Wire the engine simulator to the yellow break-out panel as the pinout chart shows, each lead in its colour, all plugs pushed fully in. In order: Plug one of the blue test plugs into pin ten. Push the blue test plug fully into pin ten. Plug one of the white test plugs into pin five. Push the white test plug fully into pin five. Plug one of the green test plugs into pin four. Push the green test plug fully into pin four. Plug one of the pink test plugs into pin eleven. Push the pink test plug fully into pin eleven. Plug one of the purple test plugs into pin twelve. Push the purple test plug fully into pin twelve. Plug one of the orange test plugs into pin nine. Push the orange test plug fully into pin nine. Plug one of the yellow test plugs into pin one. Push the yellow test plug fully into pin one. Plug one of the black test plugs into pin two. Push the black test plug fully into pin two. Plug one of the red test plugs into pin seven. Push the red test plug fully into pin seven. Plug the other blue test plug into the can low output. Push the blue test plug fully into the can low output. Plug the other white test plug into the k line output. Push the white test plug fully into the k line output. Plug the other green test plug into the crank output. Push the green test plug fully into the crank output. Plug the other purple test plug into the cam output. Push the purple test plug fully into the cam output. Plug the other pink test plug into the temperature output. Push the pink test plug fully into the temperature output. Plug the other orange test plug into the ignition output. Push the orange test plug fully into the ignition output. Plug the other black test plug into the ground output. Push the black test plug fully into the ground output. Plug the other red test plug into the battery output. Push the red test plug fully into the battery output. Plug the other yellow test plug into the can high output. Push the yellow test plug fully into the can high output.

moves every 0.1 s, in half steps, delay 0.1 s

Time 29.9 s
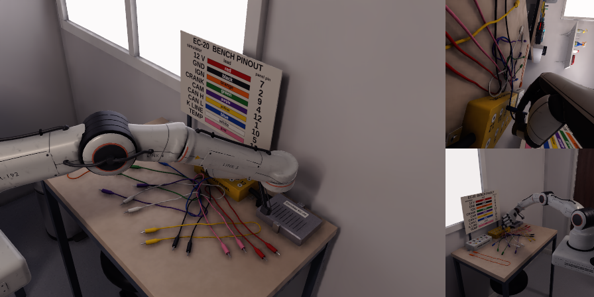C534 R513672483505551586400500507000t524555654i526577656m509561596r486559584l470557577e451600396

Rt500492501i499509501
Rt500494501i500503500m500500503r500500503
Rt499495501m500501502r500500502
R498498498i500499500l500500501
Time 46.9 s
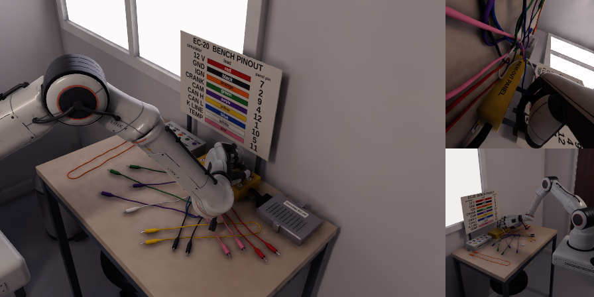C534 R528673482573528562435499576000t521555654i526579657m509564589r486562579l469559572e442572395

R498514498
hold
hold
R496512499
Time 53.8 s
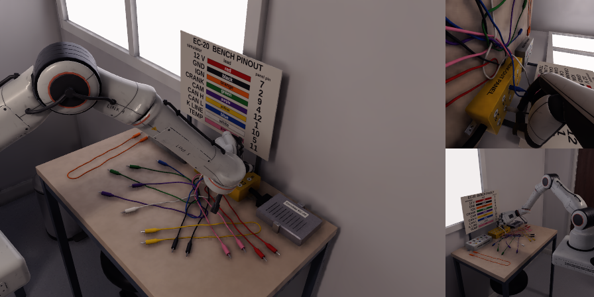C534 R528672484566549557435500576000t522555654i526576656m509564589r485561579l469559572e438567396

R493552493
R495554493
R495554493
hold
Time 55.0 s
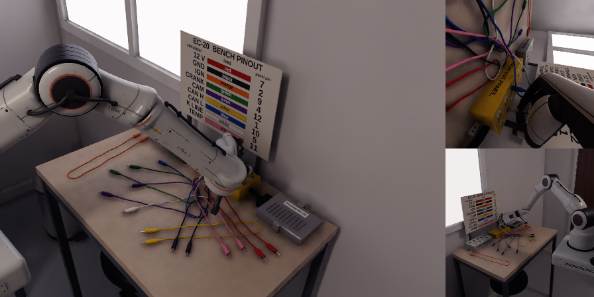C534 R528673484565551556435499576000t523555654i526576656m509564589r485561579l468559572e438567395

Rt502495500i499508500m499499514r501495510l501497510
Rt501493500i499509501m499499511r500497511l501498506
Rt499493501i498509502m500500507r500499507
Rt499497501i499503501m500500503r500500503l501500502
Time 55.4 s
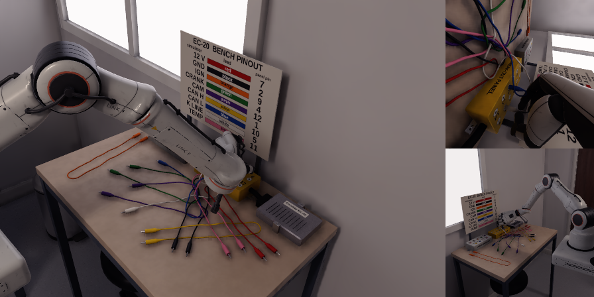C534 R528671484566550556435500576000t525551654i526583656m509562602r486556590l469556581e438566395

Rr500500502
Rt500501500i500499500l500500503
R495496497
R490492492l500500502
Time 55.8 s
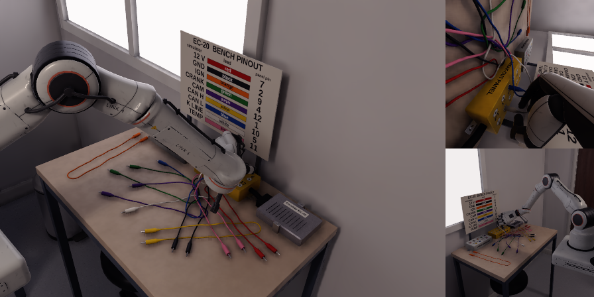C534 R528671484566550556435500576004t524548655i525586657m509562605r486557594l469556583e438566395

R481484485500500502500
R471476477499502506500
R463470475499506515500
R451468477497510525500
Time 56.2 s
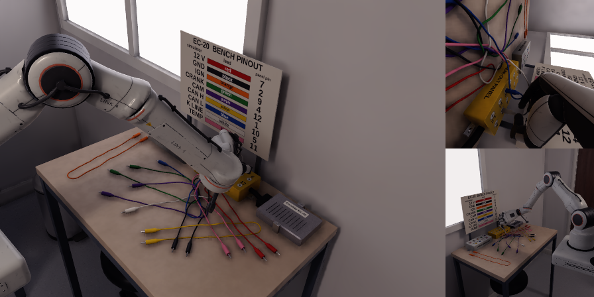C534 R524668480565552555436498577004t524548655i525586657m509562605r486557594l469556585e434559393

R438474485495514536500
R427484500493518546500
R417496514490518553500
R409504526488516555500
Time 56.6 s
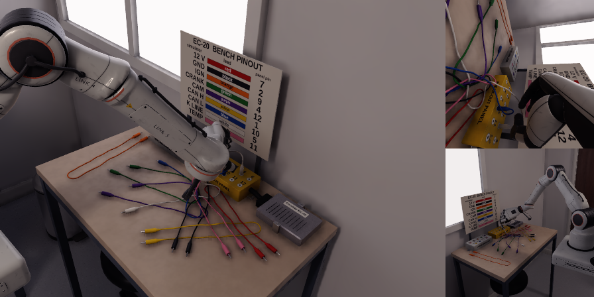C534 R509665478552572546448484584004t524548655i525586657m509562605r486557594l469556585e425550392

R404510531488518553500
R402512531488520553500
R400514531486520552500
R399516534484520552500
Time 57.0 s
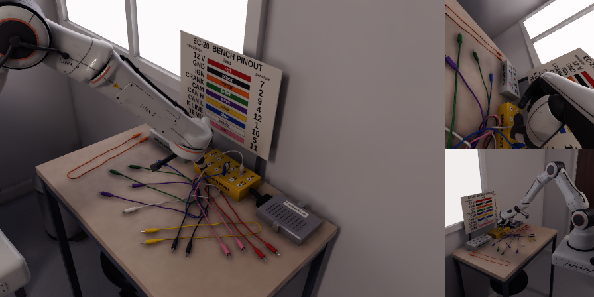C534 R487668483525591532469476592004t524548655i525586657m509562605r486557594l469556585e418546397

R395518535481522550500
R395518535481524549500
R397518534480524545500
R402524531479522541500
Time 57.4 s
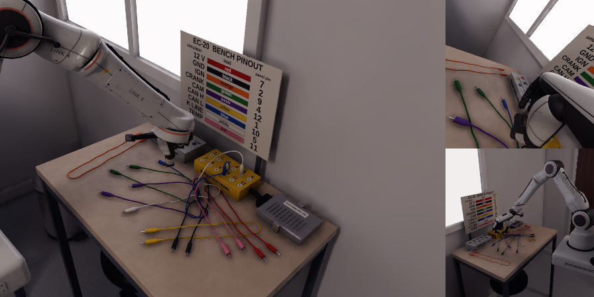C534 R462673490493598516494484598004t524548655i525586657m509562605r486557594l469556585e413545403

R415524526482518532500
R431524521486514525500
R450518516489510516500
R469514508494506509500
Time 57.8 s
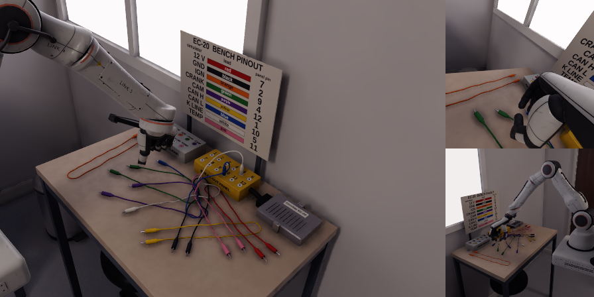C534 R444679495473596505508497600004t524548655i525586657m509562605r486557594l469556585e410547408

R484506503497502507500
R494502499
hold
hold
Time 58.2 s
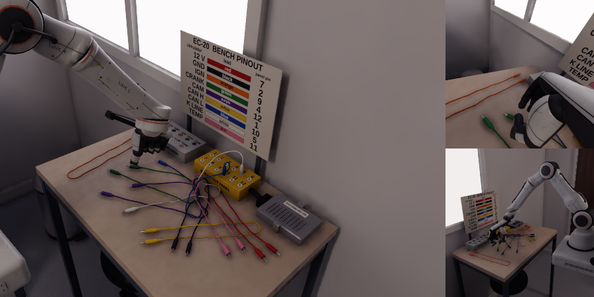C534 R441680496469595503510500600004t524548655i525586657m509562605r486557594l469556585e410547409

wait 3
R504498497
hold
hold
Ri501499500
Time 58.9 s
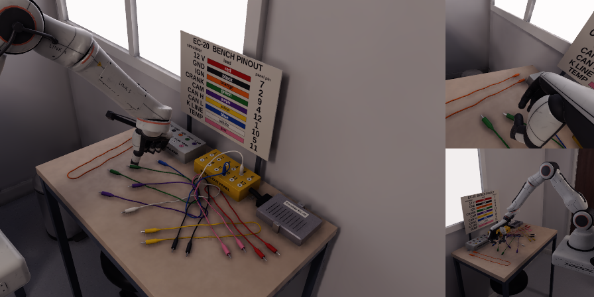C534 R441680496469595503510500600004t524548655i525586657m509562605r486557594l469556585e411548409

Rm499500501
R498500498
R498508498i499500500m500500501
R498518498
R496532501502502500500
R492542502
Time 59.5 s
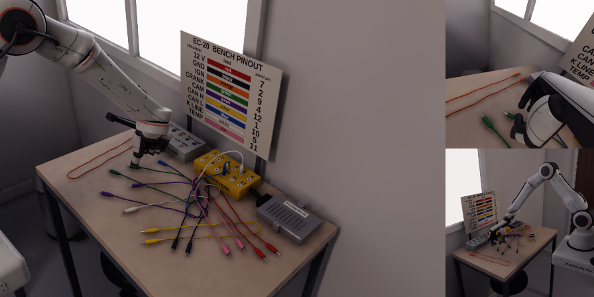C534 R441682496469595503510500600004t524548655i525585657m508561606r486557594l469556585e411548410

R490540500
R492530500
R494518499
R496512499
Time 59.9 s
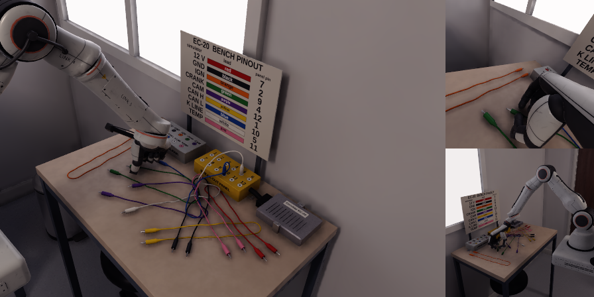C534 R439691496469595504511500599004t524548655i525585657m509561606r486557594l469556585e414553414

R498508500i501500500
R500508498
R500504498
Ri499500500
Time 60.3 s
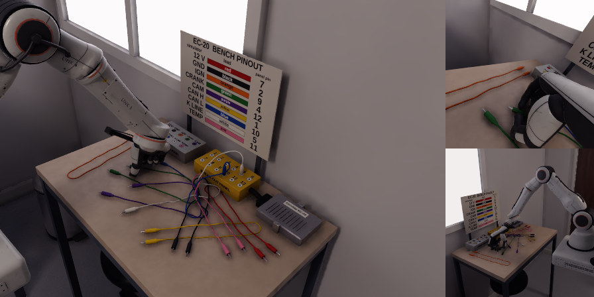C534 R439693496469595504511500599003t525549654i526585657m509561606r486557594l469556585e414554414

Rt499502500i499497500
Rt500504500i500495500
hold
Rt499503500i500495500
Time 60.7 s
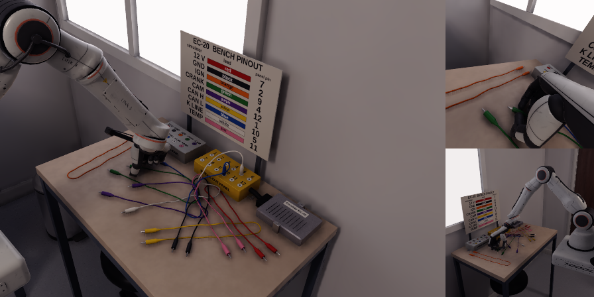C534 R439693497469595504511499599000t525551654i526582656m509561606r486557594l469556585e415554414

Rt499498500i499500500
Rt500507497i501492496m500500498r500501498l501500498
Rt502516492i503484491m500499495r500500496l501500496
Rt503523487i505478486r500500496
